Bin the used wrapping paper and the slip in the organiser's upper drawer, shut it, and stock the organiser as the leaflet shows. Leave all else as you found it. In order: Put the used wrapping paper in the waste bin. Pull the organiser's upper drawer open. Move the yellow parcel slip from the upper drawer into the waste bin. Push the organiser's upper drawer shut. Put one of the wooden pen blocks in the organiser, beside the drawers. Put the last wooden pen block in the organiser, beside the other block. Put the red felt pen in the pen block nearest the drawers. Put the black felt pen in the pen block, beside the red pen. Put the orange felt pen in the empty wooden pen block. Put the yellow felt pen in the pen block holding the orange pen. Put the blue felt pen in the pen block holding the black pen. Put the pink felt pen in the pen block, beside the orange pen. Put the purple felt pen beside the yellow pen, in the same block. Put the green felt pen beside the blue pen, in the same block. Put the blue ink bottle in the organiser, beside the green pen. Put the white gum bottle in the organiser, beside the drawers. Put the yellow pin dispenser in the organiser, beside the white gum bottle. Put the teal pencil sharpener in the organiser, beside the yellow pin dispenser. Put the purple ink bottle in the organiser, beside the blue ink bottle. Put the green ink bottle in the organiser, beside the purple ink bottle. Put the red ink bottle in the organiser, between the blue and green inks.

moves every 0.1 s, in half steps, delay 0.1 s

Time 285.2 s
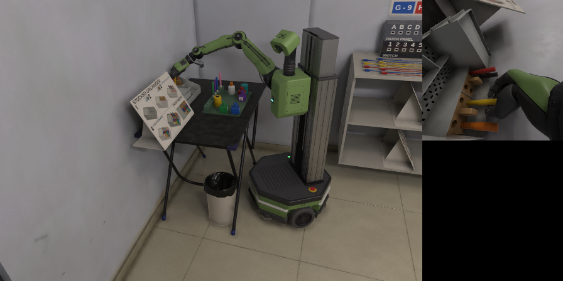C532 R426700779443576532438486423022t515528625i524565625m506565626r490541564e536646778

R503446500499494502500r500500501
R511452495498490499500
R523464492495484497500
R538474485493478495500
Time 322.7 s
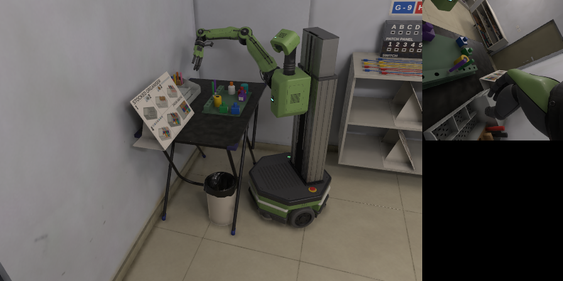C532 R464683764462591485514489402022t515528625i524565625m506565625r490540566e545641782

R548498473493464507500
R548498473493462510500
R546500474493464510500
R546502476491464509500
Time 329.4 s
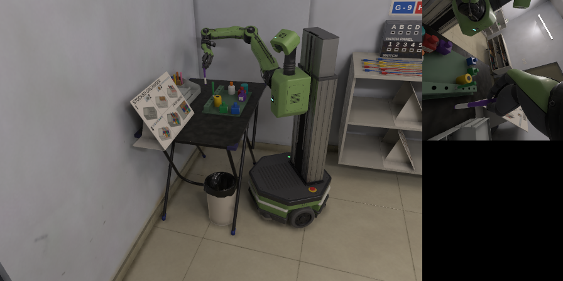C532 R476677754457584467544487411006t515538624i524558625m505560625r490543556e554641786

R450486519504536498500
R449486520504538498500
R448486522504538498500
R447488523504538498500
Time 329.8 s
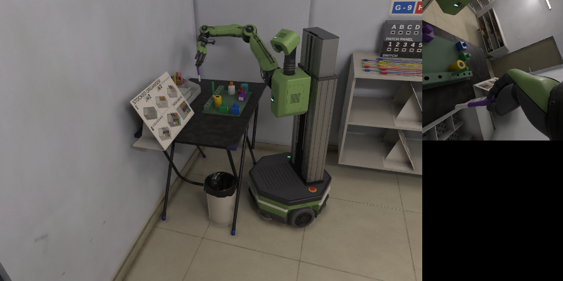C532 R466674758453586482518489402006t515538624i524558625m505560625r490543556e552638783

R447488523501538498500
R447488523500538500500
R445486525502538501500
R445486525500538503500
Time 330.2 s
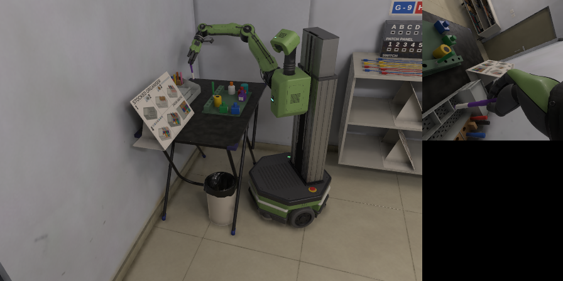C532 R455672764451587496491490401006t515538624i524558625m505560625r490543556e548637780

R445486525498538503500
R444484527498538503500
R444484527499538504500
R445484525498536506500
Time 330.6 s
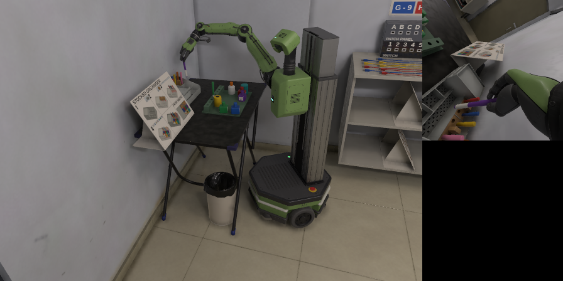C532 R443669771450586509464489407006t515538624i524558625m505560625r490543556e544635776

R448482525497534508500
R456482520496530509500
R468482514497522508500
R481488509498514506500
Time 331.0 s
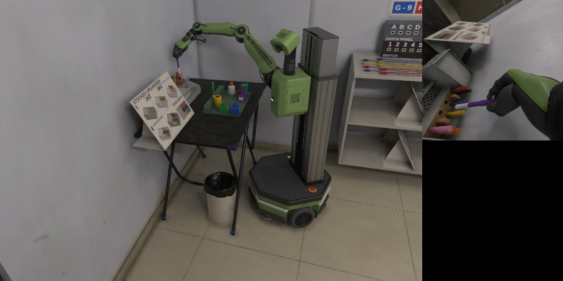C532 R434666776449584519444485419006t515538624i524558625m505560625r490543556e539635772

R492494504
hold
hold
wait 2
R501504498504496501500
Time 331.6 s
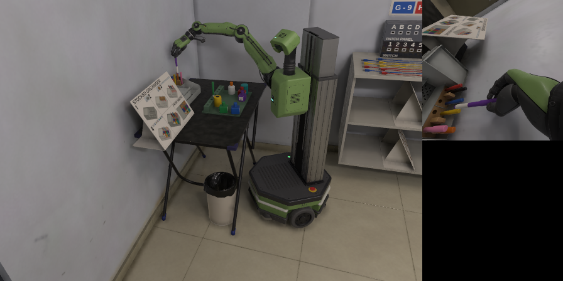C532 R432664777449583520441483421006t515538624i524558625m505560625r490543556e538635771

R503508500506492502500
R503520500505492503500
R503534500502494501500
R503546500500494500500
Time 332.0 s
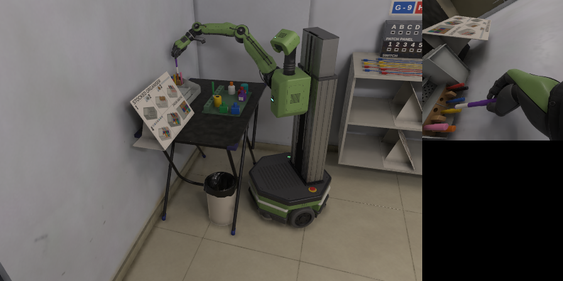C532 R432666777447582521445485418006t515538624i524558625m505560625r490543556e539635772

R500552500
R500554500500496500500
R500554500
R500550500
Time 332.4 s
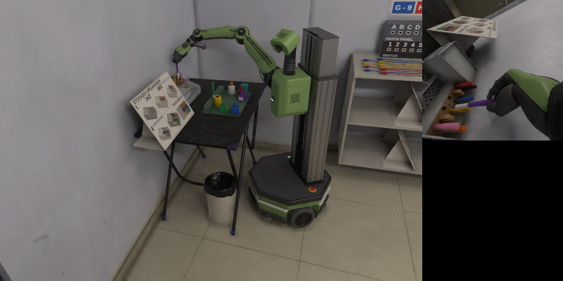C532 R432677777446582519447485416006t515538624i524558625m505560625r490543556e540639776

R500544500
R500526500
Rt501517494i498489496
hold
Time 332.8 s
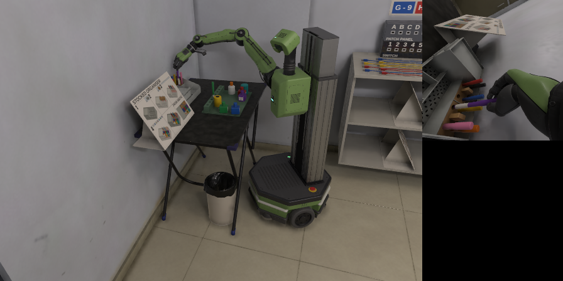C532 R432686777446582519448485416006t515538624i524558625m505560625r490543556e540642779

hold
hold
R500500500
R500502500499502502500
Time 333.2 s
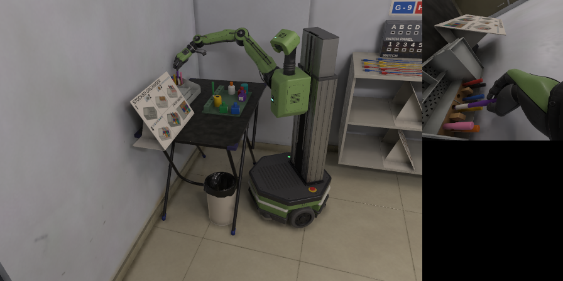C532 R432686777446582519448485416006t514537624i524557625m505560625r490543556e540642779

R500506500
R501512498
R501514498
R500514500
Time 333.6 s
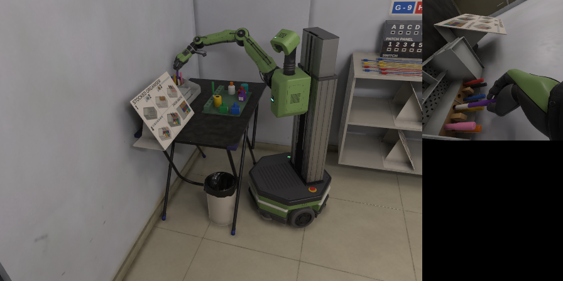C532 R432687776446582519447484417006t514537624i524557625m505560625r490543556e540642779

R500508500
hold
hold
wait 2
R503516500
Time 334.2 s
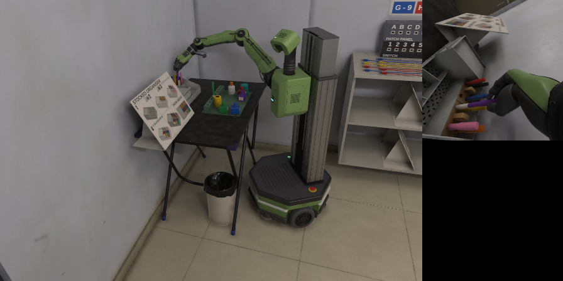C532 R432689777446582519447484417006t514537624i524557625m505560625r490543556e540643780

R503534500497502500500
R503546500
R500544500499504502500
R500536500t503517493
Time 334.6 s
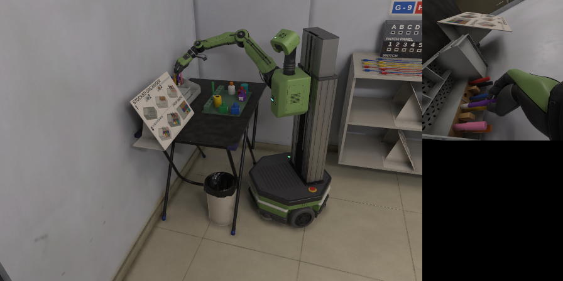C532 R433695777446582518446483417006t514537624i524557625m505560625r490543556e540645782

R500526497500502500500
R501514498
hold
R500500500
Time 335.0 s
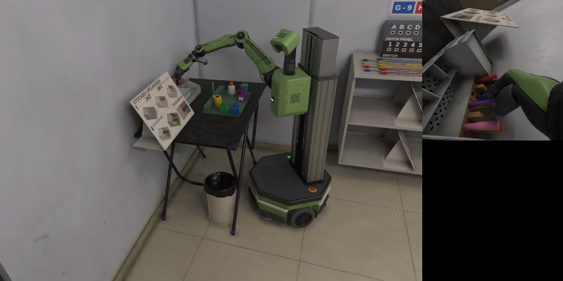C532 R433701776446582519445483418006t515537624i524557625m505560625r490543556e540647783

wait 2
Rt501509497i499495498m500496498
Rt500501500i500499500m500499500
Rt500499500i500502500m500502500
Rt500498500i500503500m500503500
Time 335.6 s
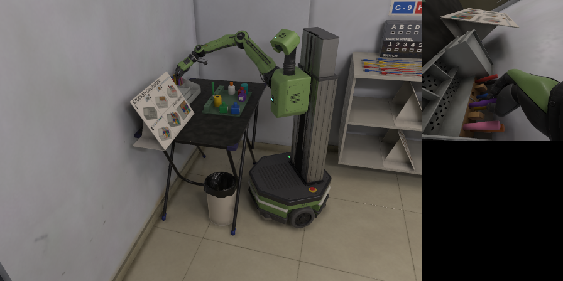C532 R433701776446582519445483418008t514536624i524558625m505560625r490543556e540647783

Rt500497500i500504500m500504500
Rt500494500i500505500m500505500r500499502
Rm500503500r500499505
Rt501496500m501500500r500498506
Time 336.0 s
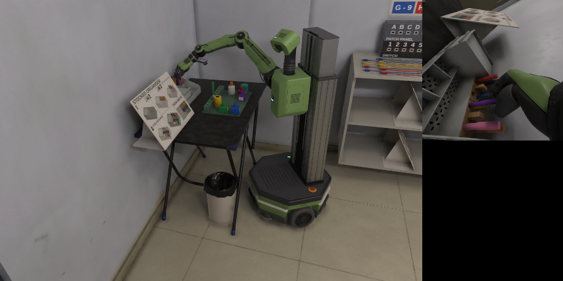C532 R433701776446582519445483418016t514532624i524562625m505565625r490543557e540647783

Ri500501500m501499500r500498506
Rr500499505
hold
hold
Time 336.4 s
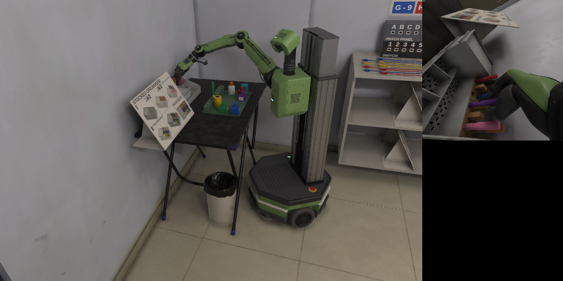C532 R433701776446582519445483418021t515529624i524565625m506565625r490540564e540647783

R500498500
R500490500e498490499
R500476500e498476499
R500462500e498462499
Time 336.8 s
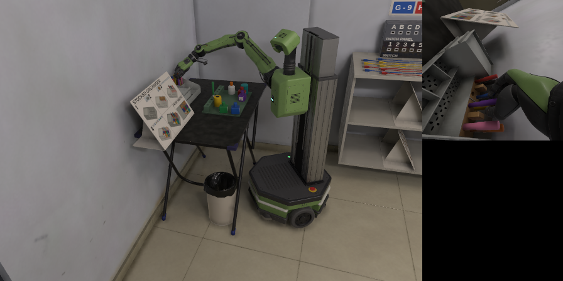C532 R433700777446582519445483418021t515529624i524565625m506565625r490540566e540647783

R500452500e500456497
R500448500e500454497
R501450498e501454498
R501452498e500454500
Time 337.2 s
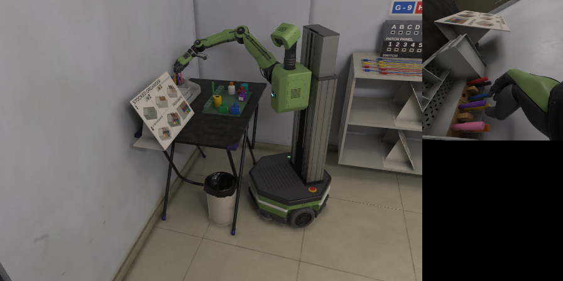C532 R433691777446582519445483418021t515529624i524565625m506565625r490540566e540638783

R500456500e500456500
R500456500e498456499
R500456500e500456500
R501454498e500454500
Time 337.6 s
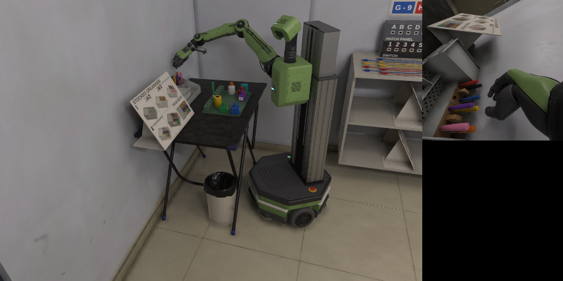C532 R433681777446582519445483418021t515529624i524565625m506565625r490540566e540628783

R501456498e500456500
R500462500e499458502
R500476500e499468502
hold
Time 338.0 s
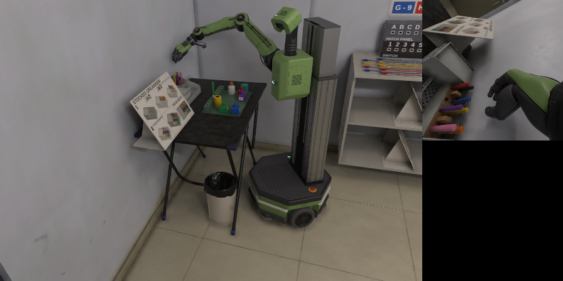C532 R433672776446582519445483418021t515529624i524565625m506565625r490540566e540619783

hold
hold
hold
hold
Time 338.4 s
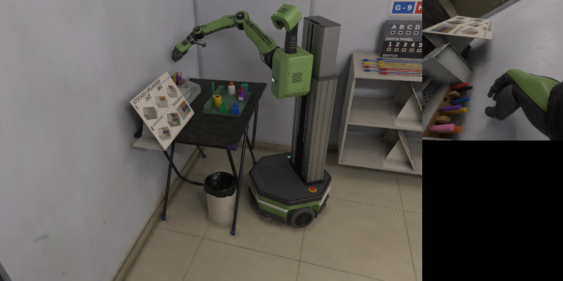C532 R433671777446582519445483418021t515529624i524565625m506565625r490540566e540617783

R508504489502494497500t500496500i500504500m500504500
R516512477502486494500e498496499
R527518462503478490500
R535522454502472487500
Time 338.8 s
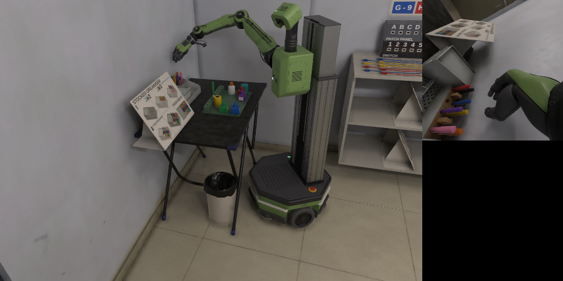C532 R434672774447583518448485416027t515526624i524568625m506568625r490540566e540616783

R541518448505466486500
R547520448503466485500
R549518449503466485500
R551516453503464485500
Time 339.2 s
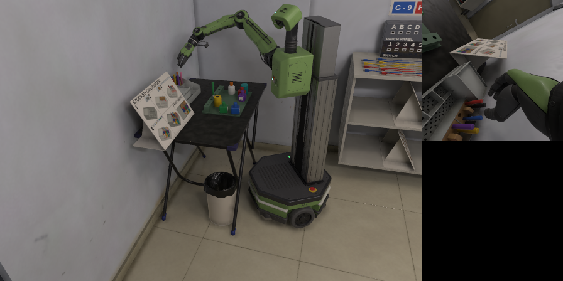C532 R443677764452587508468491406029t515525624i524569625m506569625r490540566e540616782

R554516455500464486500
R557516457500464486500
R558514460500464486500
R558512463500464486500
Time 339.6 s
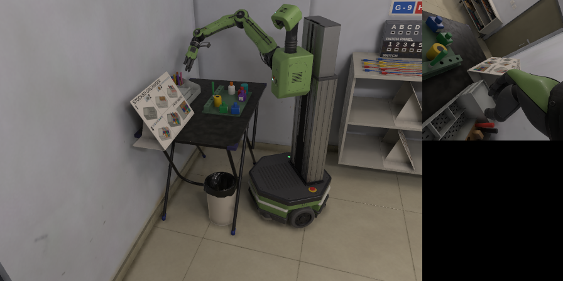C532 R454680753460592498492494400029t515525624i524569625m506569625r490540566e540615781

R559512466498466486500
R560512467498466486500
R561512470498464486500
R561512472496464485500
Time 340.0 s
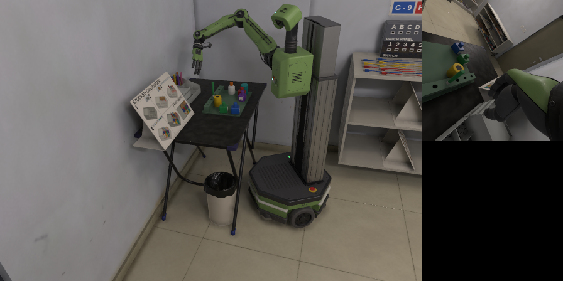C532 R466683745471595488517493402029t515525624i524569625m506569625r490540566e539613780

R563512476495464487500
R562512478493464485500
R560514481493468485500
R553518484494470488500
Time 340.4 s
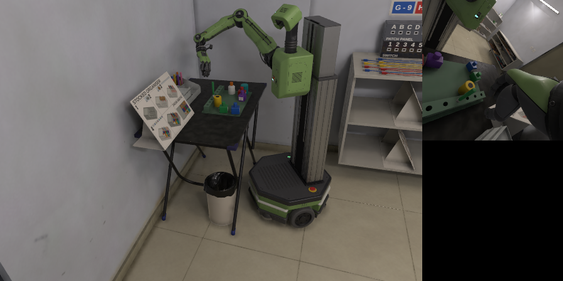C532 R480686740485597479541487410029t515525624i524569625m506569625r490540566e538613779

R543522488494476491500
R530524492496484492500
R515514496498492496500
R506506499
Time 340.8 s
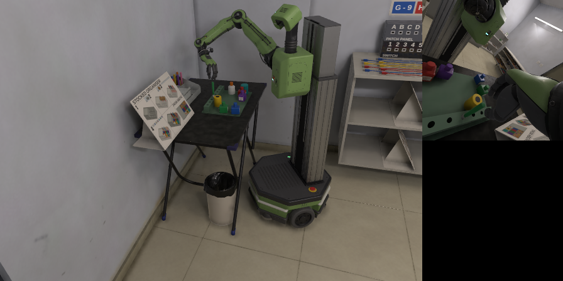C532 R489690737496596474555480419029t515525624i524569625m506569625r490540566e536614778

hold
hold
hold
R500512500
R500524500
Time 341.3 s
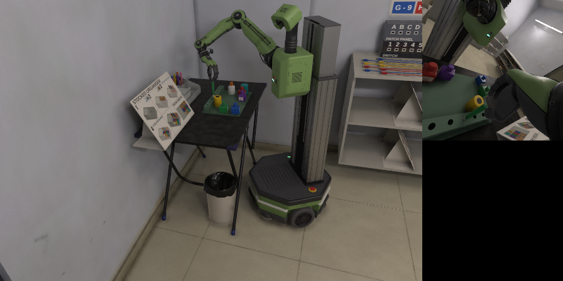C532 R490691736497596473556479420029t515525624i524569625m506569625r490540566e535615778

R500530500500502500500
R500528500
R500526500500502500500
R500522500500502500500
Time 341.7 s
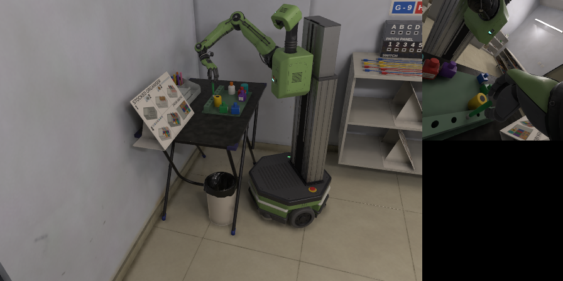C532 R490696737497596473555479419029t515525624i524569625m506569625r490540566e534617778

R500512500500502500500
hold
hold
hold
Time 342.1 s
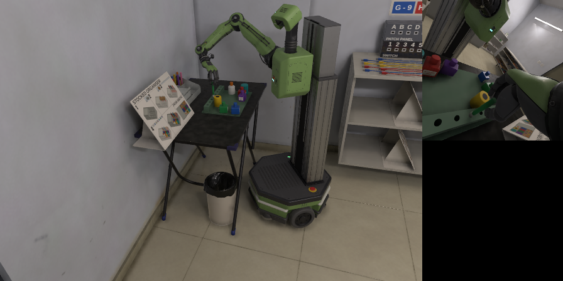C532 R490699737497596473554479419029t515525624i524569625m506569625r490540566e533618778

hold
Rt500505500i500496500m500496500
hold
Rt500505500i500496500m500496500
Rt500504500i500496500m500496500
Rt500503500i500496500m500496500
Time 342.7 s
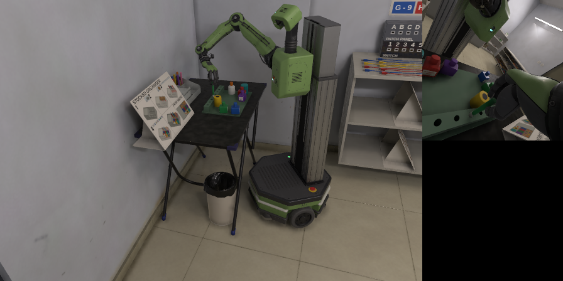C532 R490699737496596473554479419020t515529624i524565625m506565625r490540566e533618778

Rt500503500i500496500m500496500
Rt500504500i500496500m500496500
Rt500504500i500496500m500496500
Rt500504500i500495500m500496500
